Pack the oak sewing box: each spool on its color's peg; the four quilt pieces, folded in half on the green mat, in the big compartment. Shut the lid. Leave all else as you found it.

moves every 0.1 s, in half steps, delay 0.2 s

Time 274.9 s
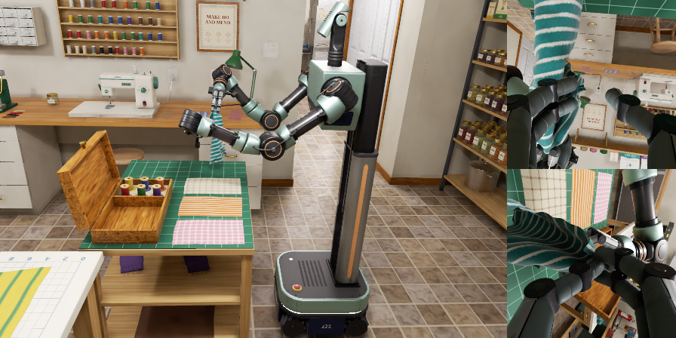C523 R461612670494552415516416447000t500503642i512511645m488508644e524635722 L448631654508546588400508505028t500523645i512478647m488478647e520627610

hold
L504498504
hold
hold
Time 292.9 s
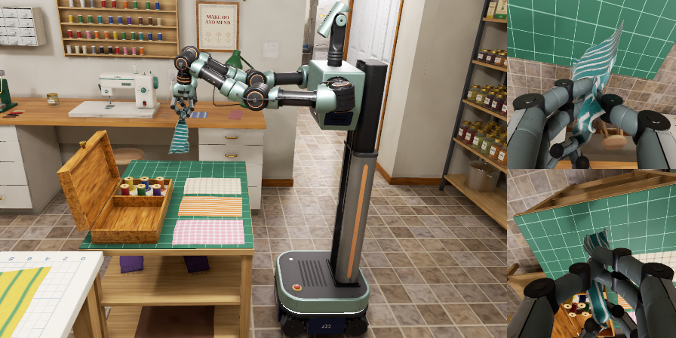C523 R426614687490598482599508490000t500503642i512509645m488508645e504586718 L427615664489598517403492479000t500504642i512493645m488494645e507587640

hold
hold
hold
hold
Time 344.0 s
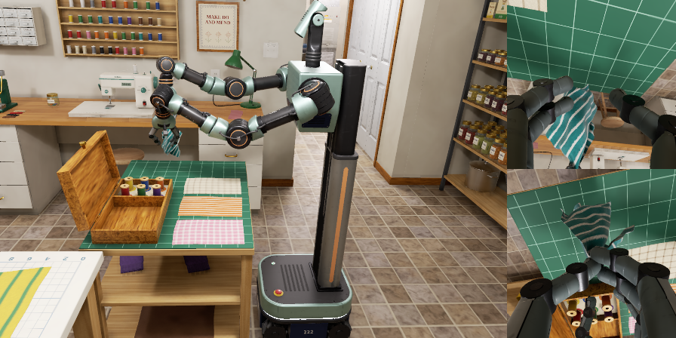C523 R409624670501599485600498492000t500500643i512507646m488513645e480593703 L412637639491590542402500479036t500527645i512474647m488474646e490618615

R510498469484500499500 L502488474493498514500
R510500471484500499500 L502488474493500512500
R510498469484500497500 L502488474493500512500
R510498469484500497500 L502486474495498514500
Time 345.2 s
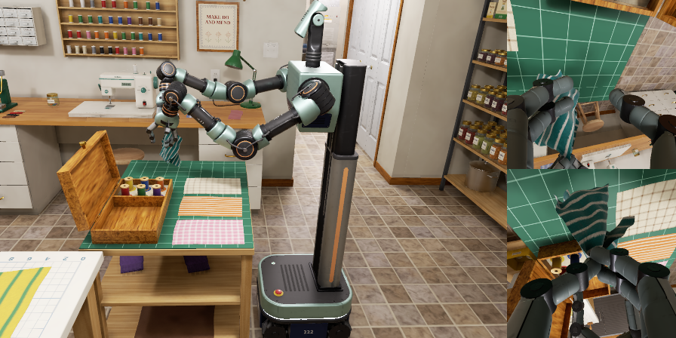C523 R413624649506589454599490494000t500501643i512507646m488513645e482597701 L411631622465589530407471478036t500527645i512474647m488474646e495627609

hold
hold
hold
R504502504
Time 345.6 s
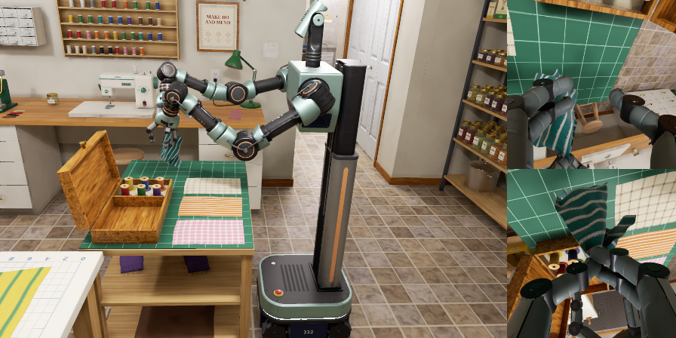C523 R414624648506588452599490494000t500501643i512507646m488513645e482598701 L411630621464588529407469479036t500527645i512474647m488474646e496627608

R502506504502500500500 L502500502
R502512506 L502502502498498500500
R502518506504500502500 L502504502
R501526510506500502500 L502506502498500498500
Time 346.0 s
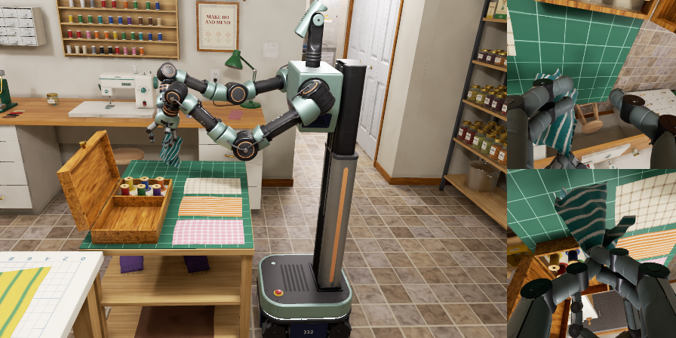C523 R413625648506588452599490494000t500501643i512507646m488513645e482598701 L411631621464588529407469479036t500527645i512474647m488474646e496627608

R501528510506500502500 L502508504498500496500
R501528510504500502500 L502506504
R501528512504500502500 L504506506496498498500
R501524516506500502500 L504510508496498496500
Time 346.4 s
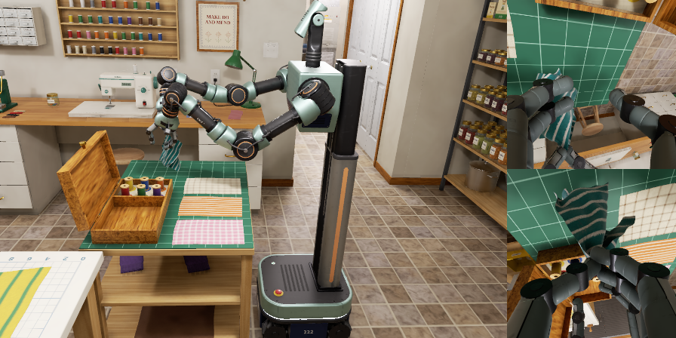C523 R413631650505589456599491494000t500501643i512507646m488513645e483600701 L411632622465589528407470479036t500527645i512474647m488474646e496627609

R501524518508500502500 L503510512
R499522518510500503500 L501510514498500496500
R499522520510500501500 L503512516498500494500
R499520522510500501500 L503512518498500494500
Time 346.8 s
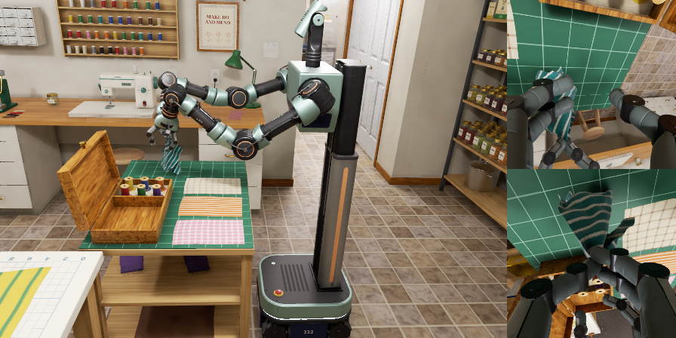C523 R412637652504591459600493494000t500501643i512507646m488513645e484603701 L411635623467591526406472479036t500527645i512474647m488474646e496627611

R499520522510500503500 L503512520498500494500
R501520524510500503500 L503512522498500494500
R501520524508500502500 L505514524498500494500
R499518524508500500500 L505514524498498494500
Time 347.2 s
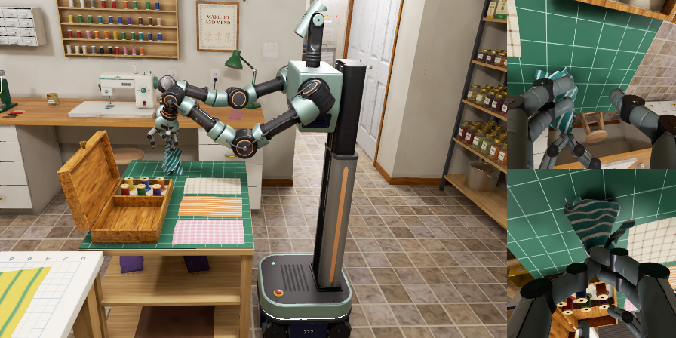C523 R411642657503594466600494493000t500501643i512507646m488513645e484604701 L411638627471592525405476479036t500527645i512474647m488474646e495627614

R499518524510500501500m500494498 L505514524498498494500
R498518526510500503500 L503514522498500494500
R501522524510500503500 L503514524498500494500
R501520522508500502500 L505514524498500492500
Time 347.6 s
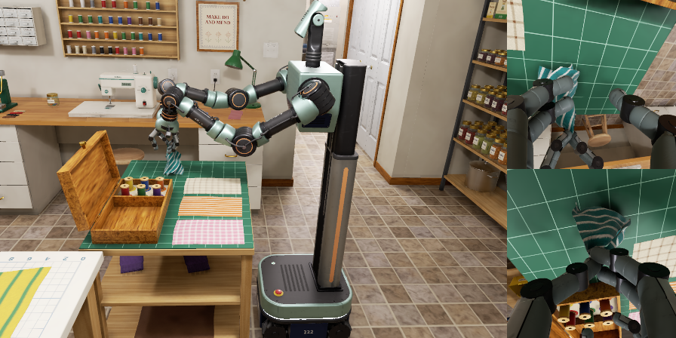C523 R410646662502596472600495493000t500501643i512507646m488513645e484605702 L412641631475594524404480478036t500527645i512474647m488474646e495626618

R501522522506500500500 L505514522498500492500
R501522522504500500500 L505516522496500492500
R501522520504500502500 L505516520494498492500
R501524520 L505514520494498492500
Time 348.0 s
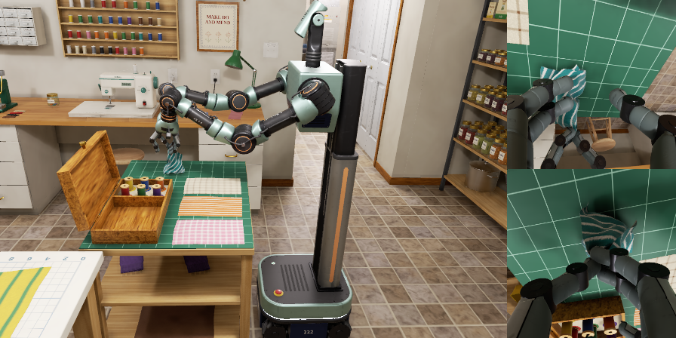C523 R409651666501598478600497493000t500501643i512507646m488513645e484607703 L412645636481595523403486479036t500527645i512474647m488474646e495625622

R503526518502500502500 L505512520494500492500
R503526518502500500500 L505514518497500490500
R501524516504500500500 L503514518497500490500
R501526516 L503514518496500492500
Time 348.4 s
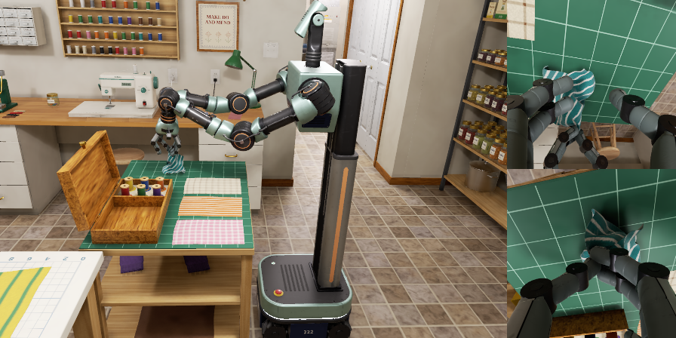C523 R409657671500598480600498493000t500501643i512507646m488513645e485611705 L413648640487597519403491478036t500527645i512474647m488474646e494623625

R503528514502500502500 L503514516494500492500
R503524514502500502500 L505514514494498492500
R501518512502500502500 L505508512496498494500
R502514508 L505506510498500496500
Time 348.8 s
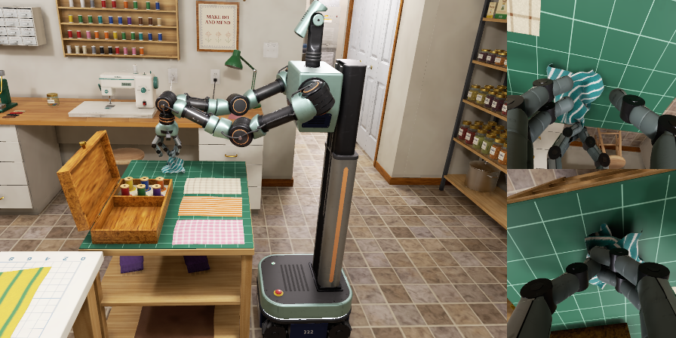C523 R408663674500598482600499493000t500501643i512507646m488513645e485613706 L413652644494599516402497479036t500527645i512474647m488474646e492619628

R504508504 L504504506
R504502502 L504500502500500498500
hold
hold
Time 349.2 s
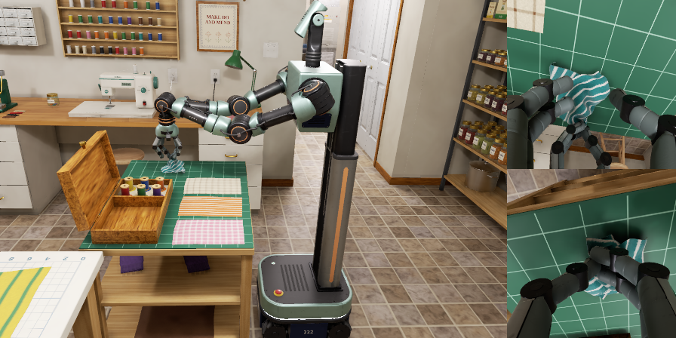C523 R408667676499598482600499493000t500501643i512507646m488513645e486615707 L413654646497599514402500478036t500527645i512474647m488474646e492617629

L502498500
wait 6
R504496500
hold
hold
R504498500
Lt500496500i500505500m500504500
